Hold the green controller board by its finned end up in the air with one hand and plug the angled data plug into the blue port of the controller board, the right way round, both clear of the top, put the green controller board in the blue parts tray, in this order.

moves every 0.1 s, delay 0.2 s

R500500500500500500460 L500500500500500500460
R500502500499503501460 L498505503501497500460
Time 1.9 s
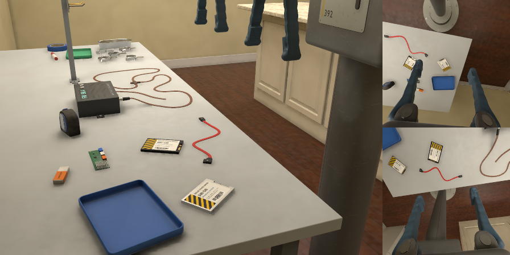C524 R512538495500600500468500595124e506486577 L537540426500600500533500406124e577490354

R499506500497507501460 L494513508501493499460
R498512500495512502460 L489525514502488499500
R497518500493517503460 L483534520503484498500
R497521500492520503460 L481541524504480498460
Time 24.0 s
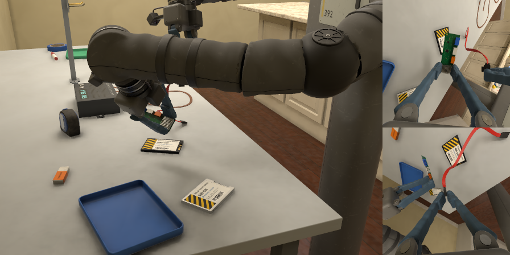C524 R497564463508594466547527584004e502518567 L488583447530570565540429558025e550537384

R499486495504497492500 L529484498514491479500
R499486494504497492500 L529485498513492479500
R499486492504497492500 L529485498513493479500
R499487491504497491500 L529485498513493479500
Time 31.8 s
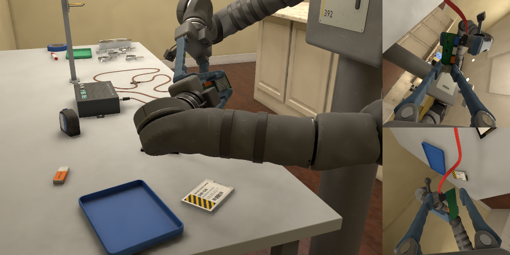C524 R500566451492551415559572538072e522556586 L517560445542500591459411519025e572557374

R499501500480512510500
R500501500480512510500
R500500500480512510500
R501499500481512510500e563550491
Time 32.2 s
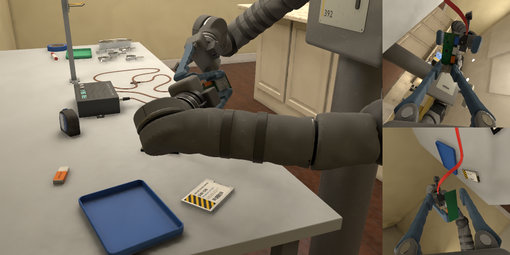C524 R500567451478533408554582517072e532565589 L517560445542500591459411519025e572557374

R500500501483511509500e564547486
R500500502486510507500e561542482
R499501502489508506500e551532483
R499500501491507504500
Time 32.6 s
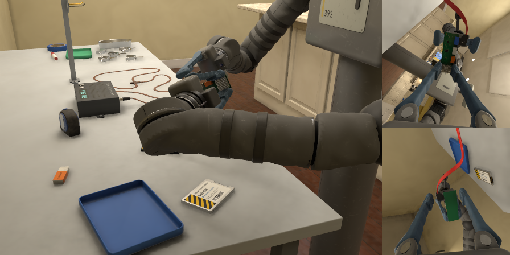C524 R500567451464510407545589492072e554583586 L517560445542500591459411519025e572557374

hold
hold
hold
R500500500499500500464
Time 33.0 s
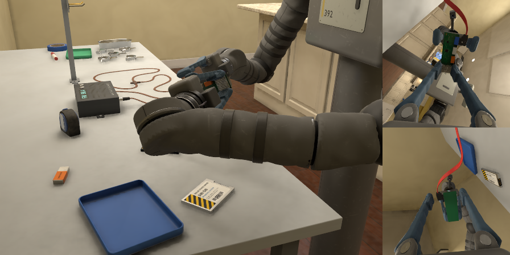C524 R500567452458502409542589483072e563588583 L517560445542500591459411519025e572557374

R500501500500500500500
hold
hold
hold
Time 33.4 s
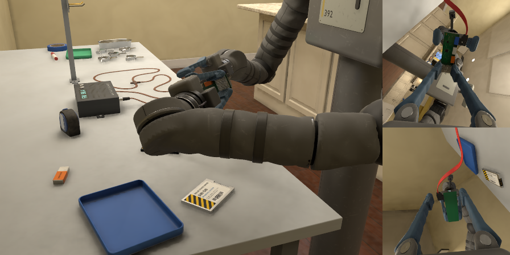C524 R500567452458501409541589482065e564589582 L517560445542500591459411519025e572557374

hold
hold
hold
hold
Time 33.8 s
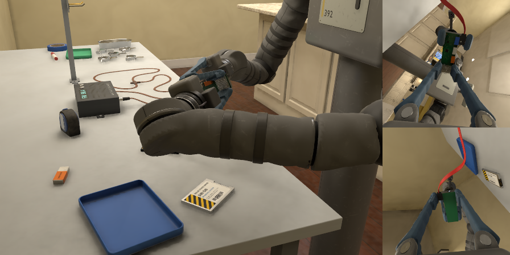C524 R500567452458501409541589482046e564589582 L517560445542499591459411518025e572558374

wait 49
R500499500500500500520
hold
hold
hold
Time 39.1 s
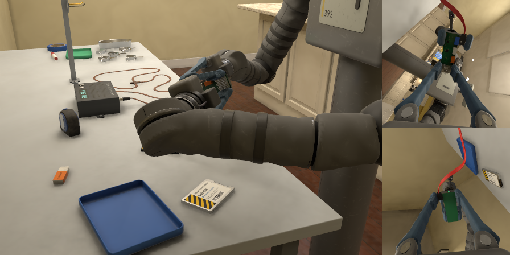C524 R500567452458501409541590482045e564589582 L517560445542499591459411518025e572558374

hold
hold
R501501501
R504501507e506500505
R507500515e514500511
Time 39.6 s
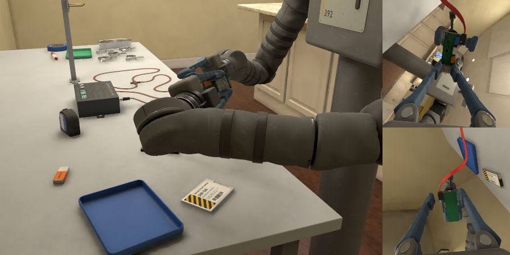C524 R500567452458501409541589482066e564589582 L517560445542500591459411519025e572557374

R512500526e523498520
R515498535e530495528 L500500500
R517495545e531488540 L498501497499500503500
R517490551e526478549 L495502494497500506500
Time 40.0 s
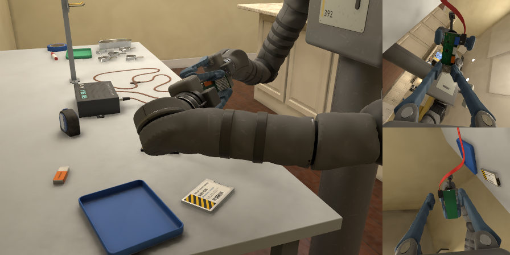C524 R502567457458501409541589482066e570589587 L517560445542500591459411519025e572557374

R514485551e518471552 L492503489494500510500
R510482545 L489504485492501514500
R507482536 L486505480490502518500
R504485527 L484506477489503521500
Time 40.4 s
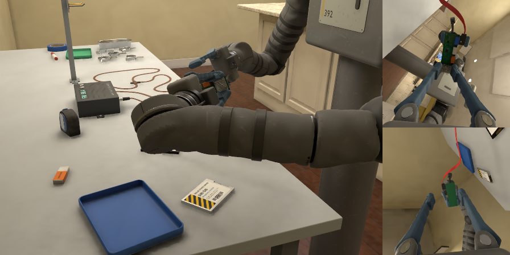C524 R507564472458502409541589482066e577581602 L515561443542506591465409522025e570554373

R502490516 L483507475488503522500
L483507474488504523500
L482508474487505522500
R500500501 L482507474487506522500
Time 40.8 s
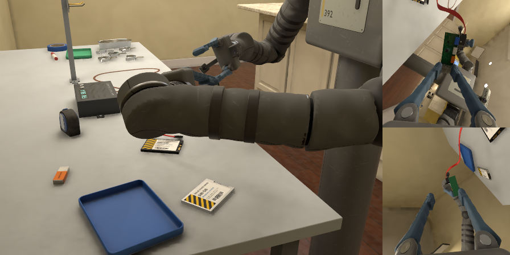C524 R509559480458501409541589482066e578576609 L511562437541522588483407532025e567547371

L482507474487507522500
L482507474487507522500
L482507473487508522500
L481507473486509521500
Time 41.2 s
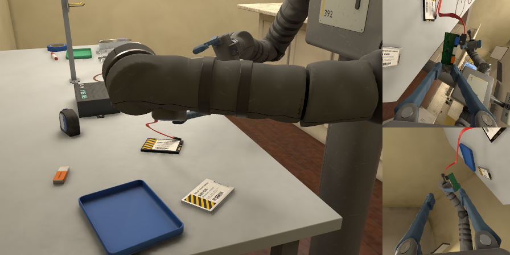C524 R509559481458501409541589482066e578575610 L504565428538546580511412545025e563535368

L481506473486510520500
L481506473486510520500
L482506474486511519500
L482506473486511519500
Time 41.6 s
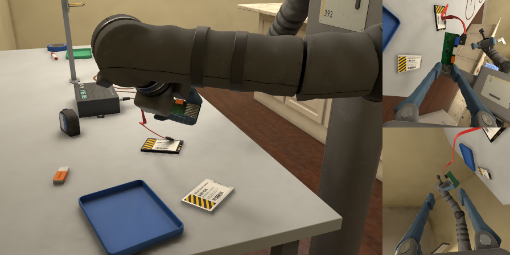C524 R509559481458501409541589482066e578575610 L499567420532565569535424555025e560527368

L481506473485512518500
L481506473485513518500
L481506473485513517500
L481506473484514516500
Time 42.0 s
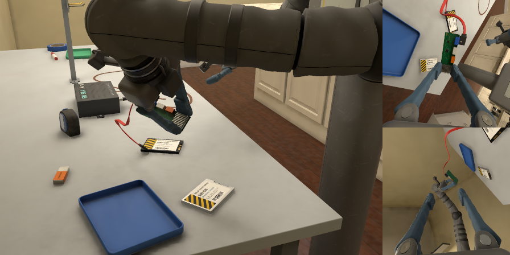C524 R509559481458501409541589482066e578575610 L493569412525580555556442559025e559521367

L482505473484514515500
L482505473484514515500
L482505473484515514500
L481506473483515513500e498494501
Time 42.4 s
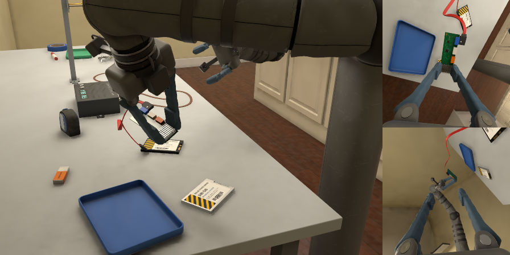C524 R509559481458501409541589482066e578575610 L487571403517591537573463557025e558517367

L481508473483515512500
L481513474483515511500
L482522474483515510500
L484532476484514509500
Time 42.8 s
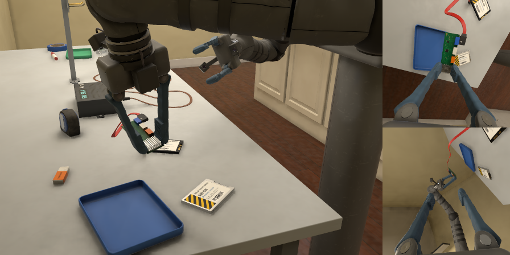C524 R509559481458501409541589482066e578575610 L481573395508598518586484549025e558515368

L488544482488510507500
L493553489492506505500
L496554495
L498550498
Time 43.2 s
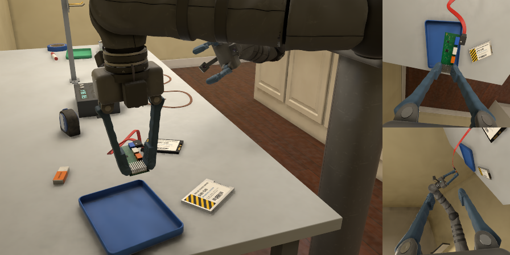C524 R509559481458501409541589482066e578575610 L476582388501600503592498539025e557517368

L499540499
L500531499
L500519500
hold
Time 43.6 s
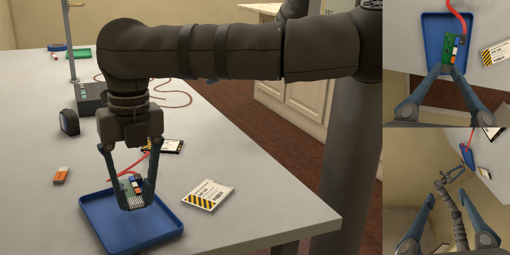C524 R509559481458501409541589482066e578575610 L475599387499600500593501537025e557526370

hold
hold
hold
hold
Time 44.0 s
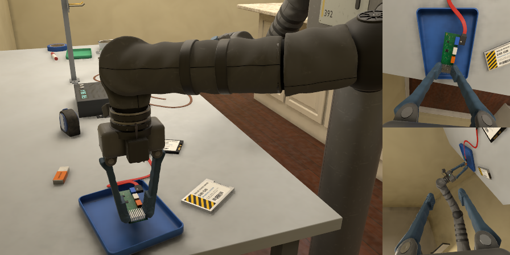C524 R509559481458501409541589482066e578575610 L475602387499600500593501537025e558528370

hold
hold
hold
hold
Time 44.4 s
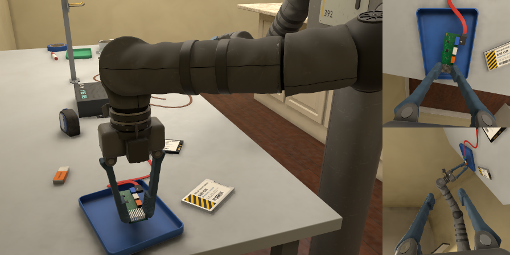C524 R509559481458501409541589482066e578575610 L475603387499600500593501537025e558528370

L500506500
L500513500
L500517500
L500517500
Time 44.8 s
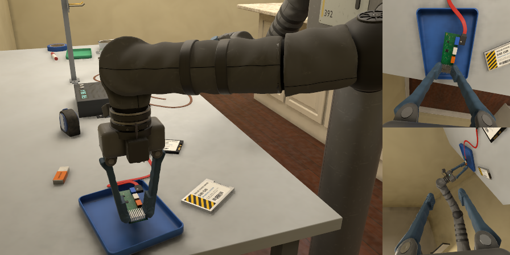C524 R509559481458501409541589482066e578575610 L475603387499600500593501537025e558528370

L500514500
L500511500
L500507500
hold
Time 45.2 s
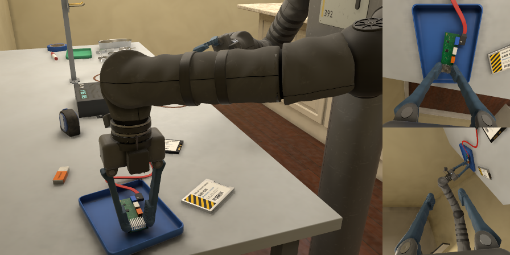C524 R509559481458501409541589482066e578575610 L475608387499600500593501537025e557531372

hold
hold
hold
L500500500500500500512
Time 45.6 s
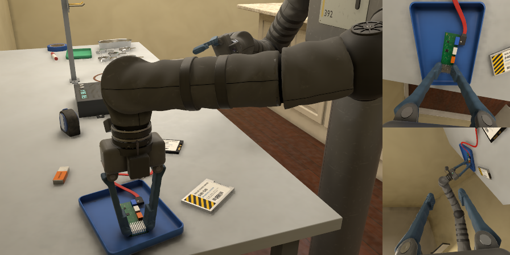C524 R509559481458501409541589482066e578575610 L475610387499600500593501537025e557531372

hold
hold
hold
hold
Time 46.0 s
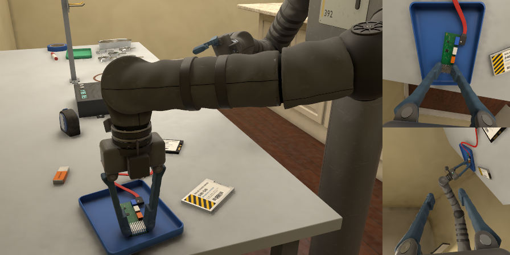C524 R509559481458501409541589482066e578575610 L475610387499600500593501537032e557531372

hold
L500496499
L500489499
L501478500
L501466500
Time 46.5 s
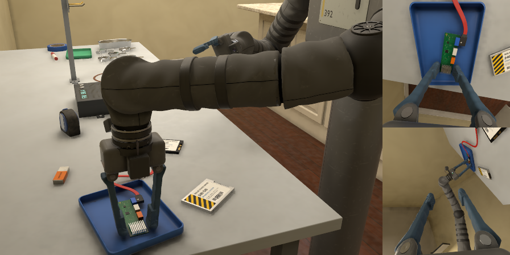C524 R509559481458501409541589482066e578575610 L475609387499600500593501537037e557531372

L504455502e503479490
L508446503e506475487
L513443504
L517446504
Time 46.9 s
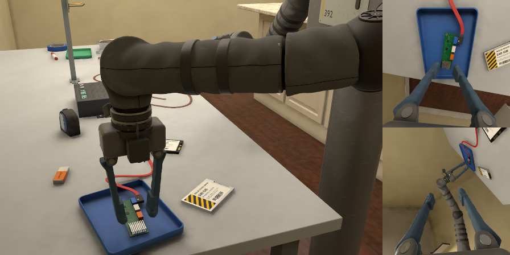C524 R509559481458501409541589482066e578575610 L476599387498600500593502537037e559525368

L517454504
L515464504
L511475503
L507486502
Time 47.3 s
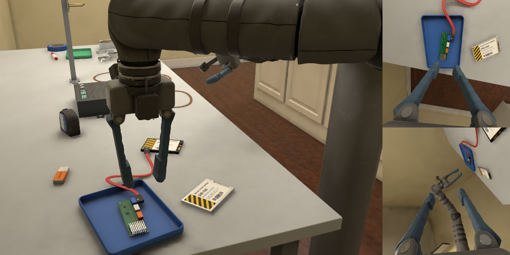C524 R509559481458501409541589482066e578575610 L481582388498600499593502537037e562517363

hold
hold
hold
hold
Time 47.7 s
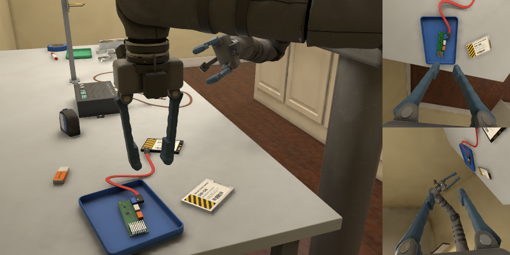C524 R509559481458501409541589482066e578575610 L483577389498600500593502537037e563515362

hold
hold
hold
hold
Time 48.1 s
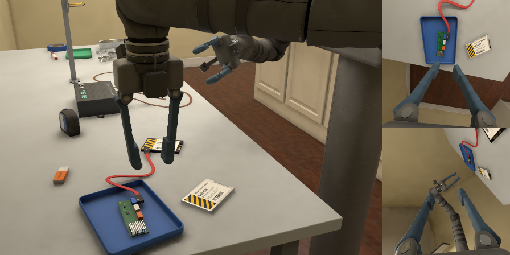C524 R509559481458501409541589482066e578575610 L483577389499600500593501537037e563515362

hold
hold
hold
hold
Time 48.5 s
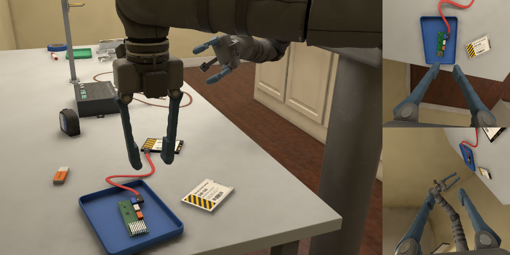C524 R509559481458501409541589482066e578575610 L483577389499600500593501537037e563515363

done
